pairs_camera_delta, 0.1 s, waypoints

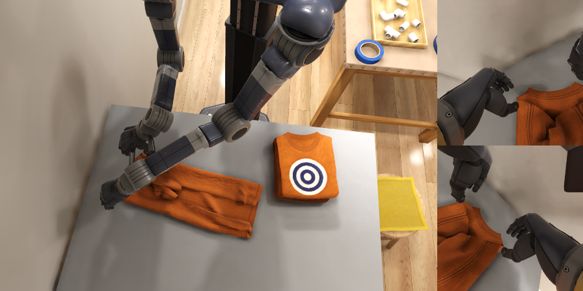R -283 22 1128, 2 38 92, -100 6 -1, 35, tips 15 21 125, 21 72 126, 4 72 126, -12 72 122, -28 75 109. L -324 161 1070, 2 39 92, 99 -15 4, 35, tips 15 -22 124, 21 -72 125, 4 -72 125, -12 -73 122, -28 -74 109. Base. Camera 1890, -1 -39 -92

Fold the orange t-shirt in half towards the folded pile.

R: position x=-1 y=+5 z=+12 rotation rx=+0.0 ry=+0.8 rz=+1.8 thumb thumb_x=+0 thumb_y=+0 thumb_z=+0 index index_x=+0 index_y=+0 index_z=+0 middle middle_x=+0 middle_y=+0 middle_z=-1 ring ring_x=+0 ring_y=+0 ring_z=+0 little little_x=+0 little_y=+1 little_z=+0 | L: position x=+0 y=+5 z=+13 rotation rx=+0.1 ry=-0.4 rz=-0.9 grip=+1 thumb thumb_x=+0 thumb_y=+0 thumb_z=+0 index index_x=+0 index_y=+0 index_z=+0 middle middle_x=+0 middle_y=+0 middle_z=+0 ring ring_x=+0 ring_y=+0 ring_z=+0 little little_x=+0 little_y=+0 little_z=+0 | base forward=+0 left=+0 turn_left=+0.0
